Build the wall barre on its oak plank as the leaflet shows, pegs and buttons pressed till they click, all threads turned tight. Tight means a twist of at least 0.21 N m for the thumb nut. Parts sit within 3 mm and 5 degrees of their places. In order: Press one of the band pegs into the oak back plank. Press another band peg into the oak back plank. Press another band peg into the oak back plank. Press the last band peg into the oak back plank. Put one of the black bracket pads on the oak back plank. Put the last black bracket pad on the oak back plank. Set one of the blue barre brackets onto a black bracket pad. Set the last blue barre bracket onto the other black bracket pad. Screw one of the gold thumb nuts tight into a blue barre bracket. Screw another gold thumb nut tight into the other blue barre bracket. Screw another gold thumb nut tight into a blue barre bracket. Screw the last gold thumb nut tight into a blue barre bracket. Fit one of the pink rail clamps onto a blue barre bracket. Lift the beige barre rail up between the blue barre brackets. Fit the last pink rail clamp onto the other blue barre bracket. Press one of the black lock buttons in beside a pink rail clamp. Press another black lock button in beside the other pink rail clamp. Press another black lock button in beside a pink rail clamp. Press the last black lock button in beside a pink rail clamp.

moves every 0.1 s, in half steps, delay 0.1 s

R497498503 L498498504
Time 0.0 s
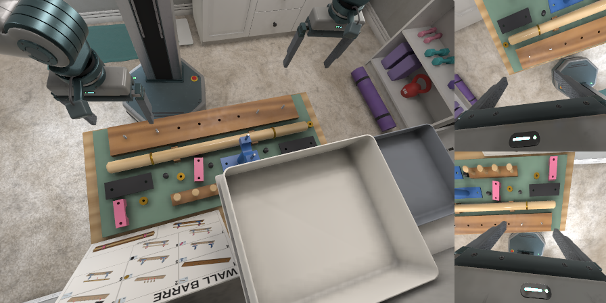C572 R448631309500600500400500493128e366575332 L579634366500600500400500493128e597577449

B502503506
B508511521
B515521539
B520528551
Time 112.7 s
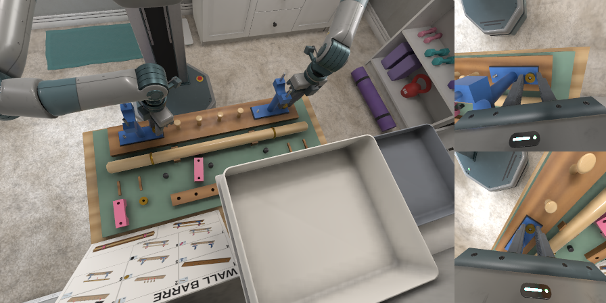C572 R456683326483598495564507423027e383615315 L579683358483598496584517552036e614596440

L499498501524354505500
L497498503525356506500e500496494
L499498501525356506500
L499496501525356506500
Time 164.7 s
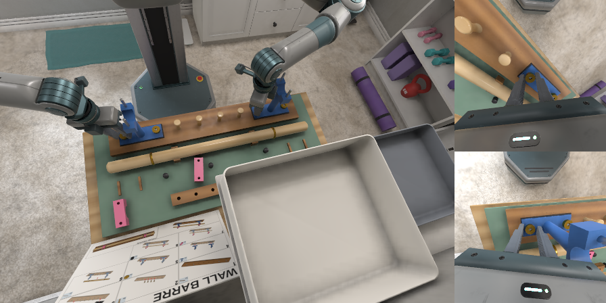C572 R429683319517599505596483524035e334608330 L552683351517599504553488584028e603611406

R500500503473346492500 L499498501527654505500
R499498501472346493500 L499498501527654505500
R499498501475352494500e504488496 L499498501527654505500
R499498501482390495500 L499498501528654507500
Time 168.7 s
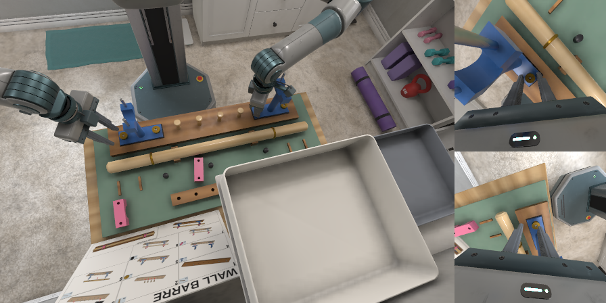C572 R422671310520598504513493599039e328600333 L552683351517598505484507401036e603602403

R416480395495474486500 L500498503475354494500
R413484390493474484500 L500500503475352494500
R409486388493472484500 L500498500473352492500
R409486388495472483500 L499500501473352492500e500518503
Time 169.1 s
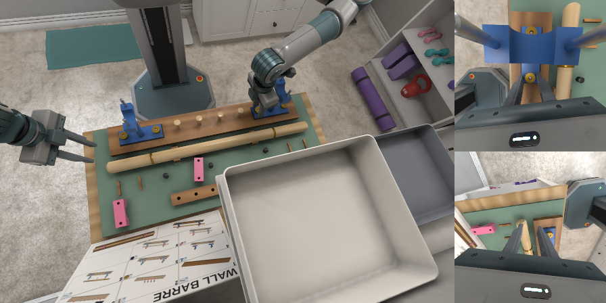C572 R410668293528596505499495600039e321599338 L552683351517598505558494419036e603605404

R410486390495472483500 L500498500473352492500
R416488395495472483500 L500498503473352495500
R422490403495474486500 L501498501473352495500e497512500
R432490416496476487500 L500500503475354494500
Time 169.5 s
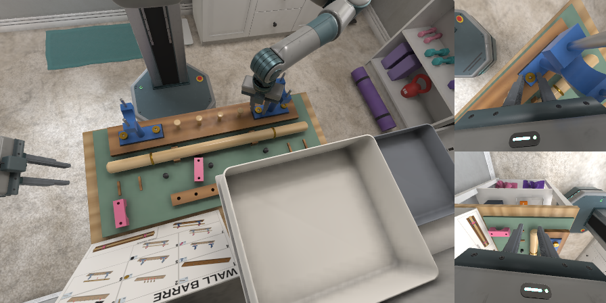C572 R396667276535593508484498599039e321600339 L552683351517599504598484485036e603607405

R444492432496480490500 L500500503475354494500
R462494456 L500498503475352494500
L501498501475352494500
R493496493499498499500 L500498503475352494500e497518500
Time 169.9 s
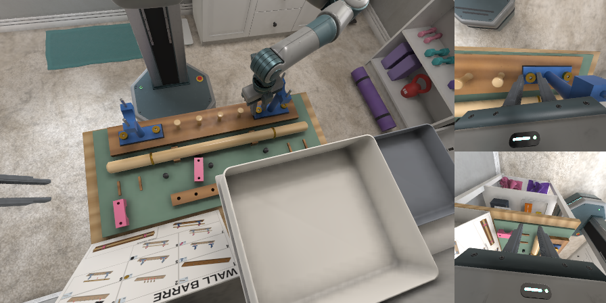C572 R389666267539591510475500597039e323601336 L552683351517598504579484559036e603610406

L501498501475360494500
L500500503482396495500
L500500500489438497500
hold
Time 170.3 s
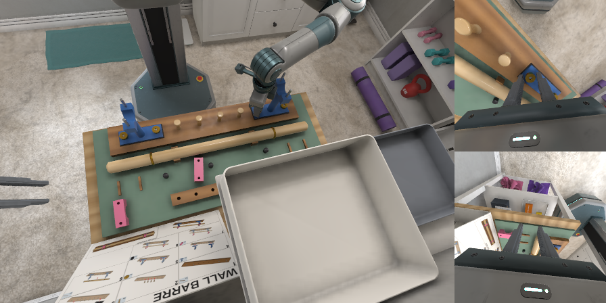C572 R389666267539591510475500597039e324601336 L552683351517598504529491595036e603612406

R500498503
L500498503
hold
hold
hold
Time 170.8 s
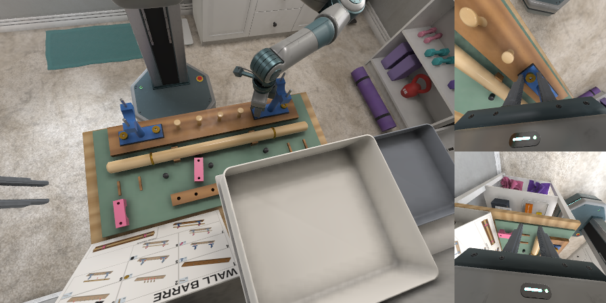C572 R389666267539591510475500597039e324601336 L552683351517598504525492596036e603612406

hold
L501498501500500500465
hold
hold
L500498500501508501500
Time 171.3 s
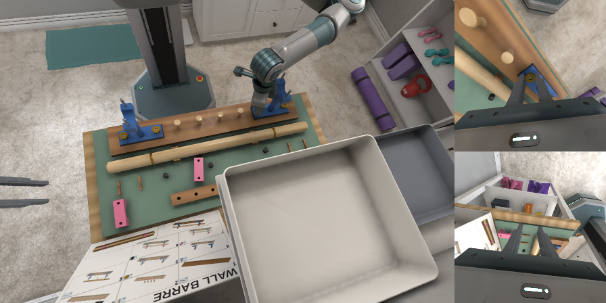C572 R389666267539591510475500597039e324601336 L552683351517598504525491596027e603612406

L500498500507544502500
L500498500515586505500
L501498501521622505500e500484494
L501498501524640505500
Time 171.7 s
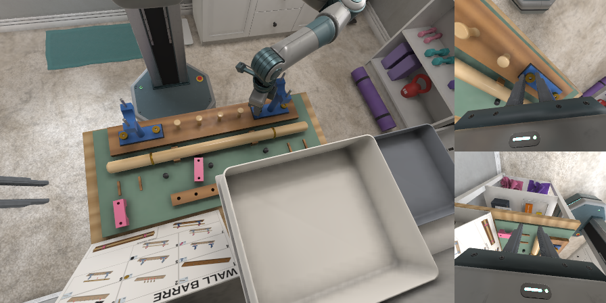C572 R389666267539591510475500597039e324601336 L552683351516599504555488582027e603611406

L501498501525646504500
L501500501525648504500
L501500501525650504500e496482487
L500500500525650504500
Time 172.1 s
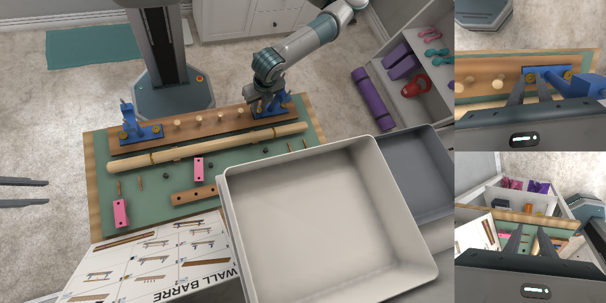C572 R389666267539591510475500597039e324601336 L552683351516599504597483518027e603609406

L500500500524648505500
L500500500525646506500
L500500500522628506500e500484494
L500500500518610505500
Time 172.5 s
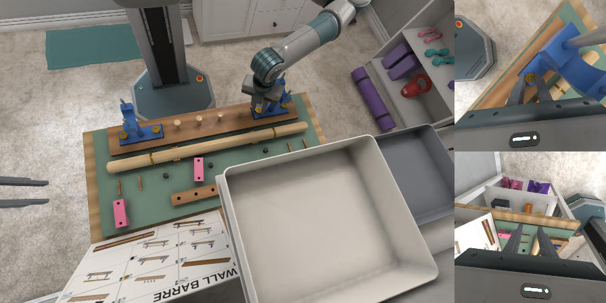C572 R389666267539591510475500597039e324601336 L552683351517598504582488444027e603606405

L500500500515594505500
L500500500514586503500
L500500500514582503500
L501500501514582503500
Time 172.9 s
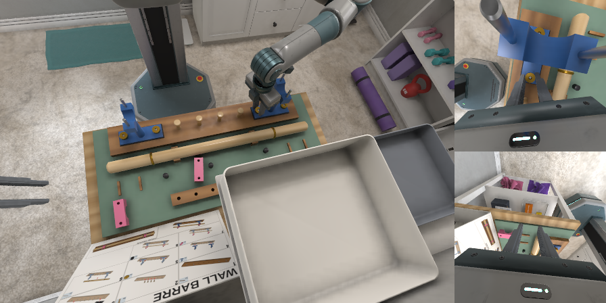C572 R389666267539591510475500597039e324601336 L552683351517598504547496412027e603604404

L501500501514584503500e499486493
Re504498496 L501498501514580503500
L501498501510560502500
hold
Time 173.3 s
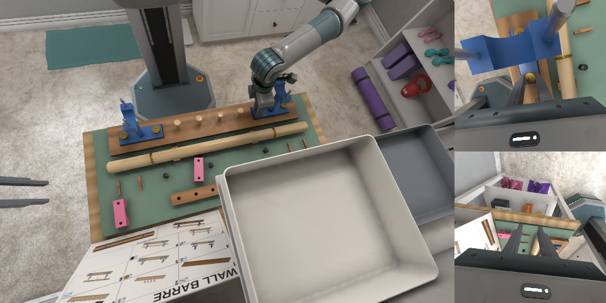C572 R389666267539591510475500597039e324601336 L552683351517598504509503400028e603602404

L499498501501516501500
hold
hold
hold
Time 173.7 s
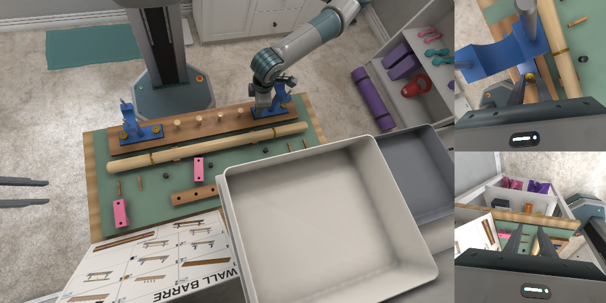C572 R389666267539591510475500597039e324601336 L552683351517598504502504400027e603602404

L499498501503514500500
L499498501504528502500
L501498501507542502500
L501498501508546503500
L501498501507536502500
